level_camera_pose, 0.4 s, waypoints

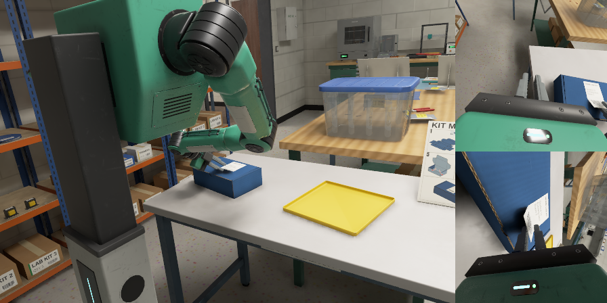R -72 490 1303, 68 65 34, 48 -75 46, 13. L -264 386 1520, 61 56 56, 68 -2 -73, 14. Base. Camera 590, -3 31 95, 100 9 0
R482622576568565534548425546013 L434596630561556556568498427014 B500500500

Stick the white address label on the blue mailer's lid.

R478619572
